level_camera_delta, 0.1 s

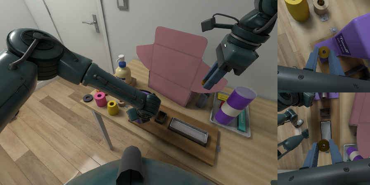R 210 227 279, -18 98 6, 37 1 93, 26. L -8 473 331, -20 87 45, 91 0 41, 25. Base. Head -3 44. Camera 536, 0 70 72, 100 0 0

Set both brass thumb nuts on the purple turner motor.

R500500500500500500474 L500507501500500500475 B500500500
